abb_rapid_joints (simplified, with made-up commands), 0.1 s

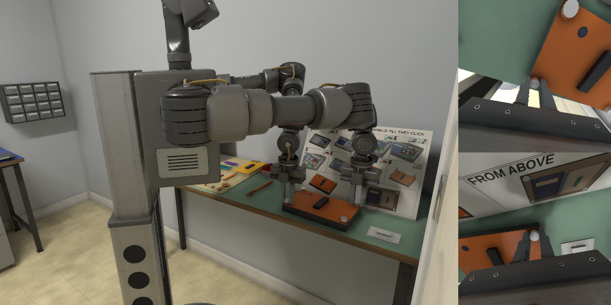R joints 90 -7 -112 54 -72 12 -73, 599 -19 847, 0 0 -100, 72 -70 0, 18. L joints 98 1 -117 118 -62 -5 75, 378 47 847, 0 0 -100, 78 -63 0, 18. Torso joints 721. Base. Camera 83 -805 1299, 11 95 -30, 99 -13 -4
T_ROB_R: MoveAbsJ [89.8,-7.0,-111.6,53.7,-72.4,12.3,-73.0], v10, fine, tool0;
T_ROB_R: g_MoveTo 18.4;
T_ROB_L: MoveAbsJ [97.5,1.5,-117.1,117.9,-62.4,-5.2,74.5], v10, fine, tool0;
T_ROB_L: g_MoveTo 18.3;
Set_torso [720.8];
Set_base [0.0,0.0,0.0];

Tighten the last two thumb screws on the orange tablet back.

T_ROB_R: MoveAbsJ [89.9,-6.5,-110.9,54.4,-72.4,11.8,-42.0], v30, fine, tool0;
T_ROB_R: g_MoveTo 0.3;
T_ROB_L: MoveAbsJ [99.3,0.7,-119.1,118.4,-59.8,-5.1,44.7], v80, fine, tool0;
T_ROB_L: g_MoveTo 0.3;
Set_torso [719.3];
